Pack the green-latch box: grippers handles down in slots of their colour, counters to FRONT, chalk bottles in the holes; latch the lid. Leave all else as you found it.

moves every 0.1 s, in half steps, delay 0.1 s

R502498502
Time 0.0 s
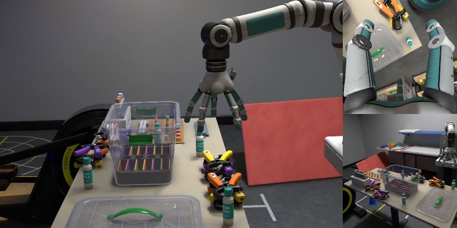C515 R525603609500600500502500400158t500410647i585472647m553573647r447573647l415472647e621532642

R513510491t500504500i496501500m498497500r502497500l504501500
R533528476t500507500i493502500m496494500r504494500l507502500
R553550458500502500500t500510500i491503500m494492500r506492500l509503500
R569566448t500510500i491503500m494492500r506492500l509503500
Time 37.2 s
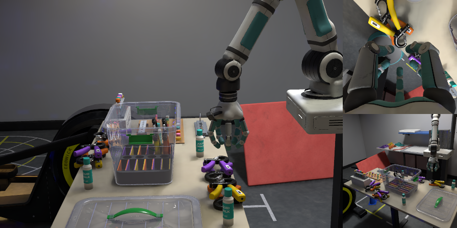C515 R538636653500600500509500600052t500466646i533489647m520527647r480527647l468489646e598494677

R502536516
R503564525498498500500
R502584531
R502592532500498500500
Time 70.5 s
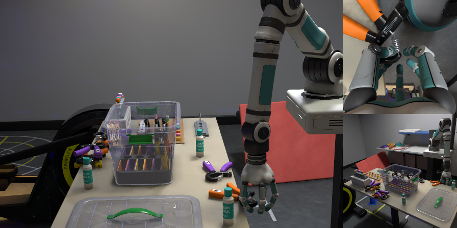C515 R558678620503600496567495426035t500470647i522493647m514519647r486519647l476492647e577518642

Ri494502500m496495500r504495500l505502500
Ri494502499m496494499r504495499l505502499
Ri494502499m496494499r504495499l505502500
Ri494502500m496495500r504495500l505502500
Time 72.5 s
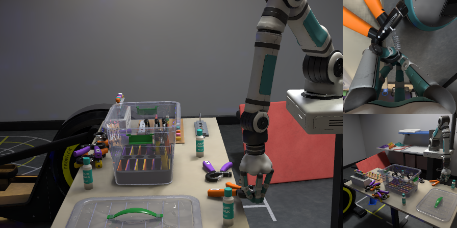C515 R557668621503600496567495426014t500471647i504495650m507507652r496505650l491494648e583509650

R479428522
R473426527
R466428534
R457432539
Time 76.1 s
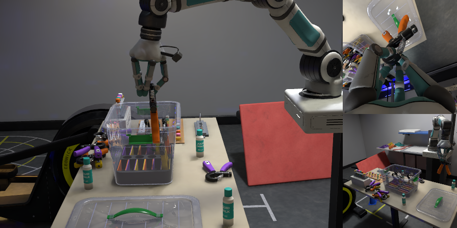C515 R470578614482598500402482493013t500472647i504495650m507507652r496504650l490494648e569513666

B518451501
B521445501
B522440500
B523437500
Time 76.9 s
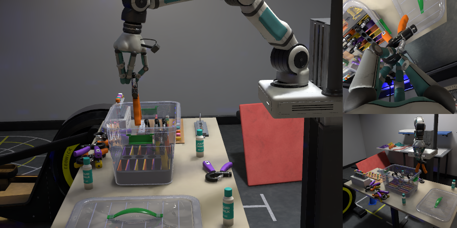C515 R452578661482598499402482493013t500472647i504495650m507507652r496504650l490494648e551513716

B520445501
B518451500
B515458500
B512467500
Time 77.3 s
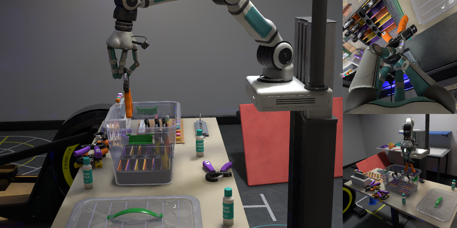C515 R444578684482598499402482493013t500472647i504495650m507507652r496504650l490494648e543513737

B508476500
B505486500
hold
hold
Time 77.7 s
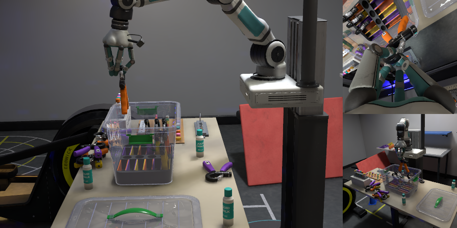C515 R441578693482598499402482493013t500472647i504495650m507507652r496504650l490494648e540513744

R504526500503502508500 B500500500
R505554505508506515500
R507574509510508519500
R505580507509508523500
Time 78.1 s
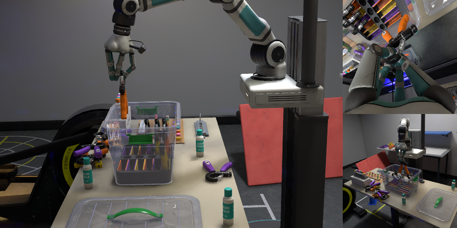C515 R441586692475597504403476494013t500472647i504495650m507507652r496504650l490494648e543511744

R506586503508506519500
R506584501507504513500
R504584502
R504584502
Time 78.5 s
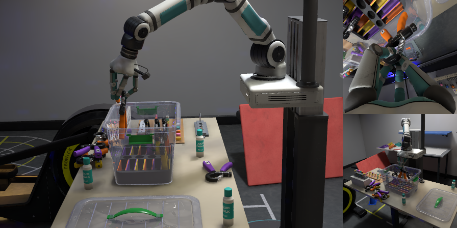C515 R442604693464593510407465496013t500473647i504495650m507507652r496504650l490494648e543513741

R504576502
R504568502
R504556502
R502546502
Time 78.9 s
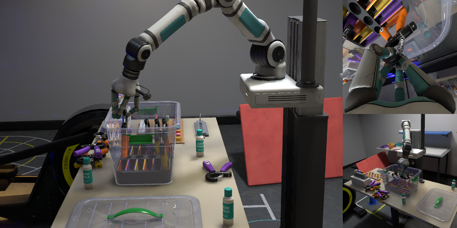C515 R442621693464593510407465496013t500473647i504495650m507507652r496504650l490494648e539517738

R502524502
hold
hold
hold
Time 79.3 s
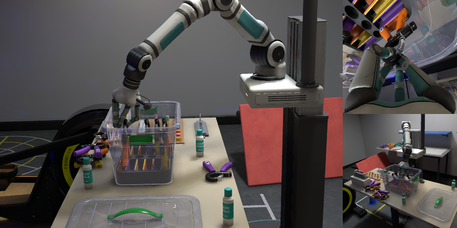C515 R442626693464593510407464496013t500473647i504495650m507507652r496504650l490494648e538518738

hold
R502498502500502504500
R500500504501502506500
R500500504501502506500
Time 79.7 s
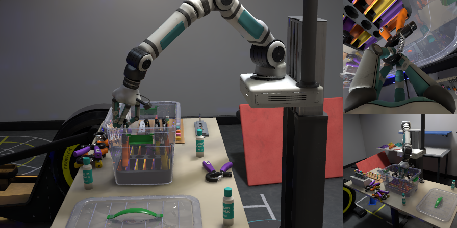C515 R441626693462592511407462497013t500473647i504495650m507507652r496504650l490494648e538518737

R500502504501502506500
R502512504
R502522504
R502526502500500502500
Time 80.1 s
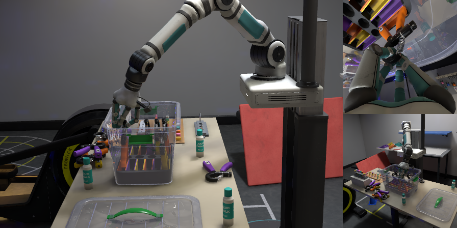C515 R441628693460591511409460498013t500473647i504495650m507507652r496504650l490494648e538519737

R502526502i493506496r507493495
R504514502
Rt500503499
R502496502r507492495
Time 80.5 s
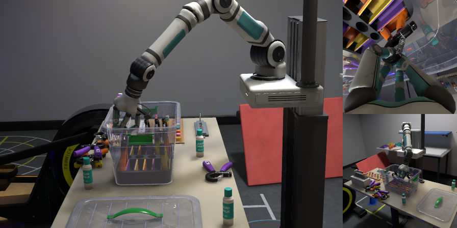C515 R441633694459590511409459498013t500473646i504495650m507507652r495505650l490494648e537521736

hold
hold
R504498502t500501500i501503500m496497498r502499499l500502498
R507496505t500496500i517498501m506510499r492512500l487498499
R507496505t500494500i526495499m512519498r486521498l479496499
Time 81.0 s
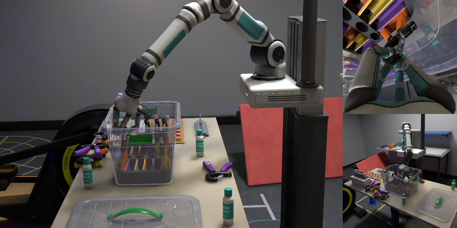C515 R441633694459590511409459498017t500471647i506496650m508509652r494507651l488494647e537520736

R508496503t500494499i528494498m512519495r485522498l480495499
R506496503i519495497r489515497l485495500
R506496503m506509498l493498500
R503498504m505508499r497505498
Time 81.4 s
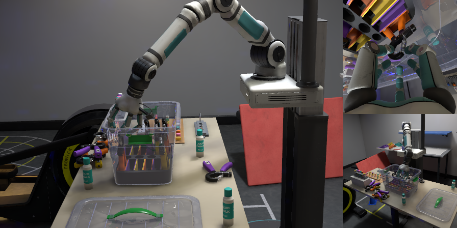C515 R443633694459590511409459497048t500465646i531490647m518524646r481526647l468489647e538520736

R503498504t500500501m504507500r498504499
R505498505
R506498503m503506501r499503500
R506498503t500501500m502505501r500501500
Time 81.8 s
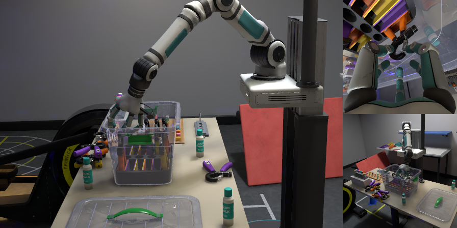C515 R443633695459590511409459497054t500465647i532490647m521528646r479529646l467490647e538519736

R506496503r501499501
R505496505m501503501
R505498505m500502501
Rm499498501
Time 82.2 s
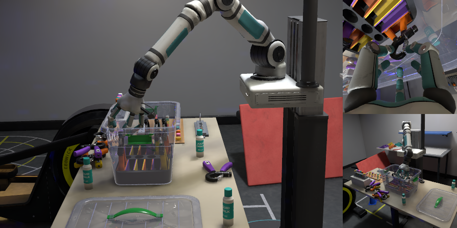C515 R444633695459590511409459498055t500466647i532490647m522531647r480528647l467490647e539518737

R504498502m498497500
Rm498496500
hold
hold
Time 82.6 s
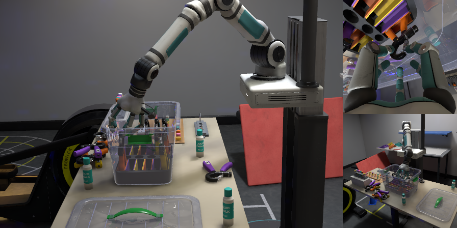C515 R444633695459590511409459498052t500466647i532490647m520528647r480528647l467490647e539518737

hold
hold
hold
hold
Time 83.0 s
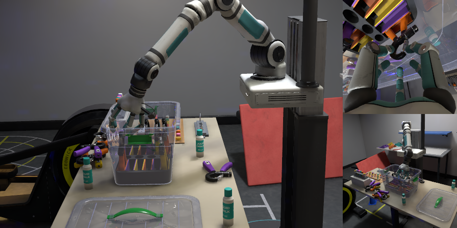C515 R444633695459591511409459498052t500466647i532490647m520527647r480528647l467490647e539518737

R506474501
R516450500502496498500
R547442496507480491500
R582448490512464483500
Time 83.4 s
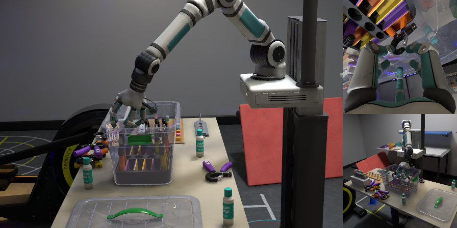C515 R451624694462592511408463487052t500466647i532490647m520527647r480528647l467490647e543514739

R605452484513454479500
R615458484513448477500
R619460482513446477500
R621462482511446477500
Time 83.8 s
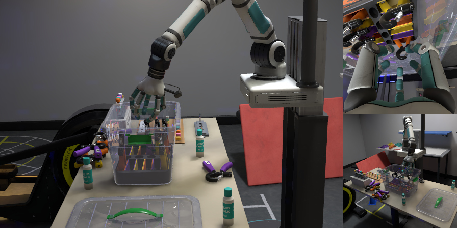C515 R472617691471595508414478455052t500466647i532490647m520527647r480528647l467490647e556503743

R623466483509444477500
R623476483507444477500
R623496483505444476500
R621518482505442478500
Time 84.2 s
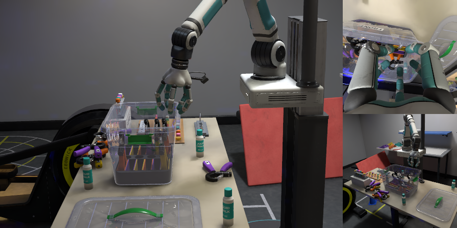C515 R498612687484599504437493423052t500466647i532490647m520527647r480528647l467490647e567497748

R613544483502446480500
R602564486500452482500
R586582488498460484500
R569588492497466488500
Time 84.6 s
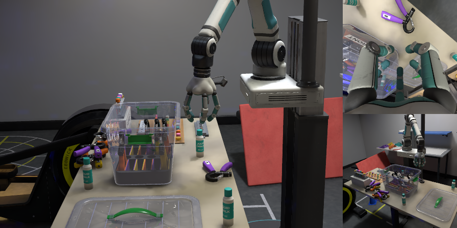C515 R520625683496600501468500405052t500466647i532490647m520527647r480528647l467490647e570497745

R549576494499476492500
R532556498499486494500
R518530500498494496500
hold
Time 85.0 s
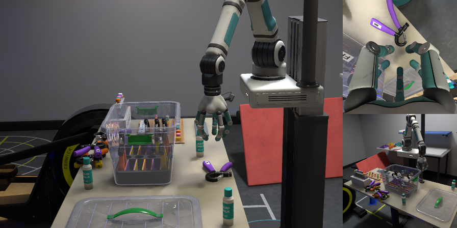C515 R528638682500600501480501402052t500466647i532490647m520527647r480528647l467490647e567501739

hold
hold
hold
R499522494500498500500
R496550483
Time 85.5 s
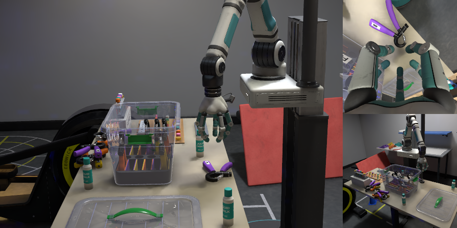C515 R528640682501600500480501402052t500466647i532490647m520527647r480528647l467490647e567501738

R493574473500498502500
R494586469498498502500
R496592469
R495588471498498500500
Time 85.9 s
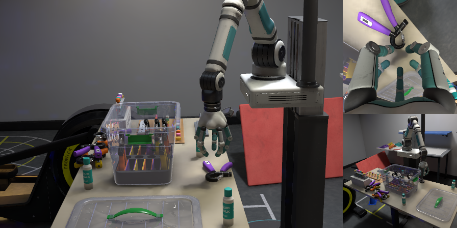C515 R526658675500600500481500402052t500466647i532490647m520527647r480528647l467490647e559512725

R496578479
R497566490
R498550496
R500538500
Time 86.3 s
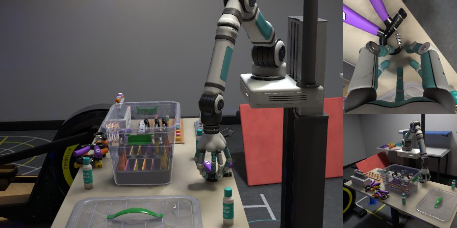C515 R525673672501600500482500402052t500466647i532490647m520527647r480528647l467490647e554523717

R502520500
R502506502500500502500
hold
hold
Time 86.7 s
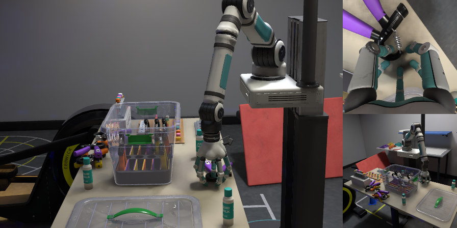C515 R525676672500600500482500402052t500466647i532490647m520527647r480528647l467490647e554525715

R520498502500490500500
R538498503500480500500
R548498502500472500500
R550498502500464500500l501500500
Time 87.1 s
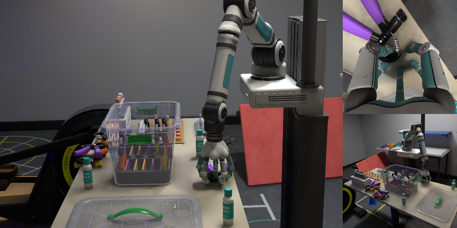C515 R530676672500600500492500400052t500466647i532490647m520527647r480528647l467490647e557523714

R560498507500452500500
R569498514500442500500
R572498523500436500500
R569498528500436500500
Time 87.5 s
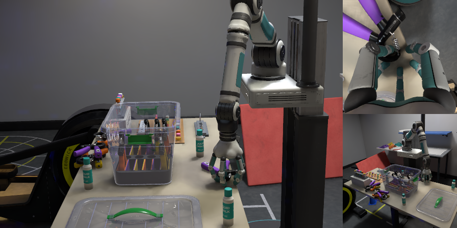C515 R545676674499600500535500406052t500466647i532490647m520527647r480528647l468490647e564520714

R561498531500442498500
R551498530500450498500
R538502519500462500500
R528506503500474500500
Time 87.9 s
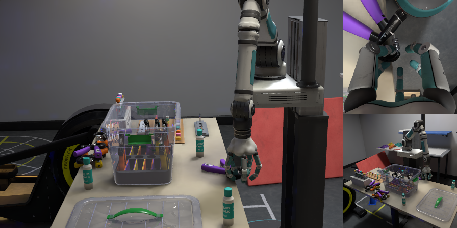C515 R556676680500600500567500426052t500466647i532490647m520527647r480528647l468490647e569518714

R515514496500486500500
R504516498
R500510500
hold
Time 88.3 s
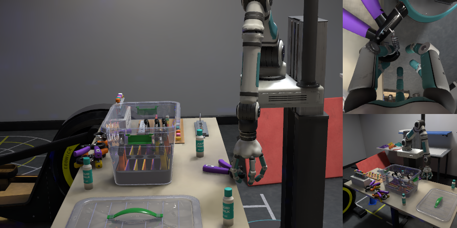C515 R558679679500600500571500430052t500466647i532490647m520527647r480528647l468490647e570520712

R500500502
hold
R500498502
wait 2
R498498502
hold
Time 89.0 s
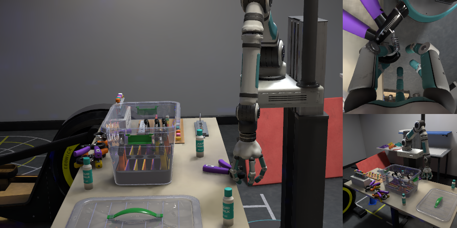C515 R558679679500600500571500430052t500466647i532490647m520527647r480528647l468490647e569520712

hold
hold
Rt500504500i496501500m497497500r502496500l504501500
Rt500506500i495501500m497495500r503495500l505501500
Ri495501500m497495500r503495500l505501500
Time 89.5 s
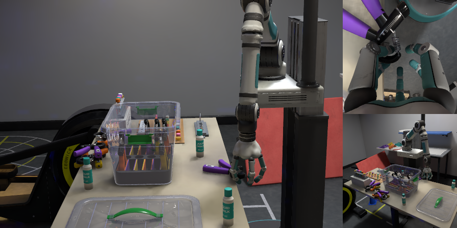C515 R557679679500600500571500430046t500469647i530490647m518525647r482525647l470490647e569520712

Rt500506500i495502500m497495500r504495500l505502500
Rt500500499i495502500m496495500r504495500l505502500
Rt500499500i495502500m496495500r504495500l505502500
Rt500498500i495502500m496495500r504495500l505502500
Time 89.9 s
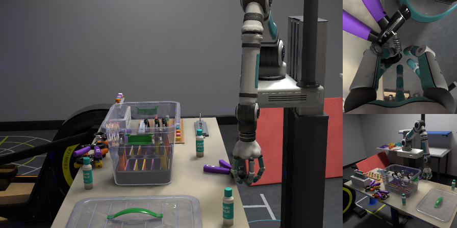C515 R557679679500600500571500430035t500472647i524492647m514519647r486520647l476492647e569520712

Ri494502500m496495500r504495500l505502500
Ri494502500m496495500r504495500l505502500
Ri494502500m496495500r504495500l506502500
Ri494502499m496495499r504494499l506502499
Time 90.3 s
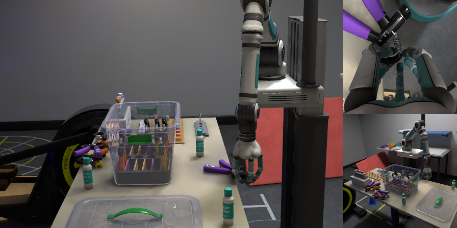C515 R557679679500600500571500430026t500471647i518494647m510514647r490514647l482494647e569520712

Ri494502499m496494499r504494499l506502499
Ri494502499m496495499r504495499l506501499
Ri495501500m497495500r503495500l505501500
Ri495501500m496495500r504495500l505501500
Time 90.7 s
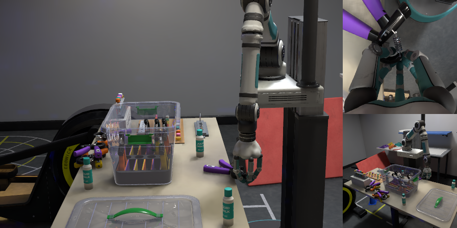C515 R558679679500600500571500430018t500471647i512496647m507509648r493508648l487496647e569520712

Ri494502500m495494502r505494502l506502500
Ri493503500l507502499
Ri492503501l509503501
Rt500505499i493503497m493491495r507491495l507503497
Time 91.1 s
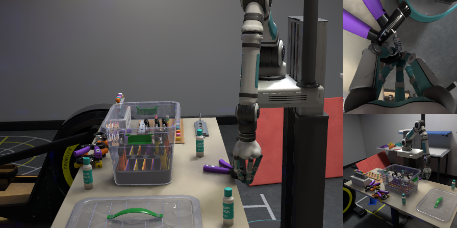C515 R557679679500600500571500430016t500471647i509496650m506508652r494507652l491495650e569520712

Rt500506498i493504493m492490494r508491494l507504493
R500486502i493504493r508491495l507504493
R497466506l505505495
R495450507
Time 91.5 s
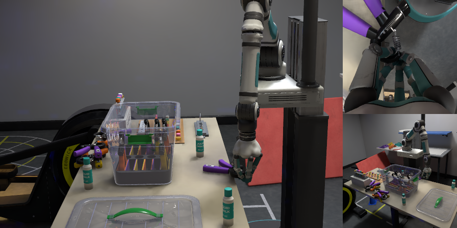C515 R557676680500600500571500430013t500471647i507494648m505505650r494505650l493494647e570517714

R493444507
R489438511
R484434512
R480432520
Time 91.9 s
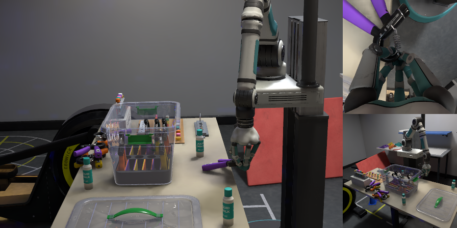C515 R555663682500600500571500430013t500471647i507493648m505504650r494504650l493493647e572509723

R473430525
R464428532
R458430535
R453434541
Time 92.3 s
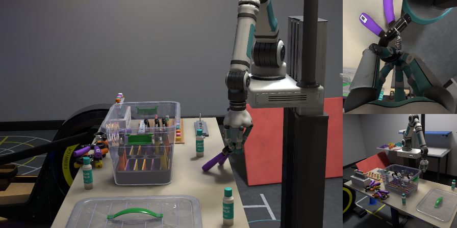C515 R547648688500600500571500430012t500472647i507493648m505504650r494504650l493493648e573500737

R450436544
R455424537500502500500
R469402524500506500500
R474386517502512502500
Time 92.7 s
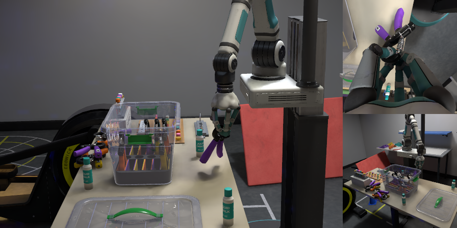C515 R538632695500600499570499428012t500472647i507493648m505504650r494504650l493493648e577493752

R470380517502518502500
R466378516502524502500
R464378516502526502500
R462380518502526502500
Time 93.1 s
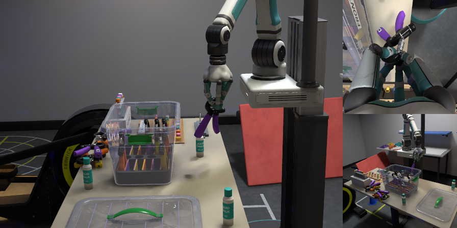C515 R530603698498600499555500417012t500472647i507493648m505504650r494504650l493493648e586490766

R457382519500528502500
R447388522500536502500
R432398528500544504500
R417418536500554504500
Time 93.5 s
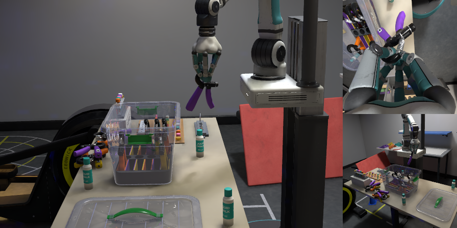C515 R517580703496600499529500404012t500472647i507493648m505504650r494504650l493493648e590489772

R404440543499564506500
R396468546497570506500
R394492546495572505500
R392510545495574505500
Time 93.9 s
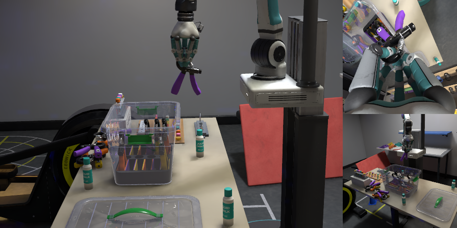C515 R498575711493600499485498401012t500472647i507493648m505504650r494504650l493493648e583490769

R394522546495574507500
R394528548495572507500
R394528548493572507500
R394530546493572507500
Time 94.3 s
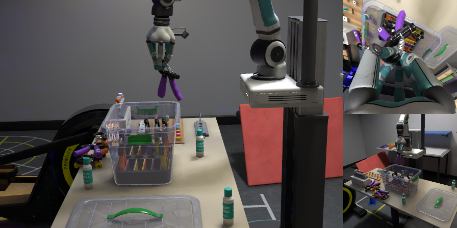C515 R471581722489599499431492428012t500472647i507493648m505504650r494504650l493493648e570493764

R394530546491572507500
R396528546491570507500
R400526544491570507500
R415522538491560505500
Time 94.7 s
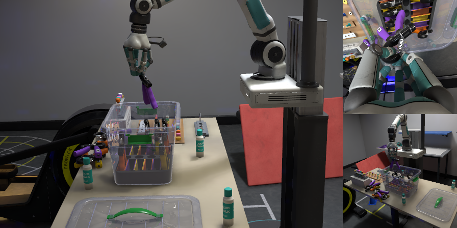C515 R451587730485599500407486467012t500472647i507493648m505504650r494504650l493493648e554499762

R434516530491546505500
R459508519495528505500
R485502508498512502500
hold
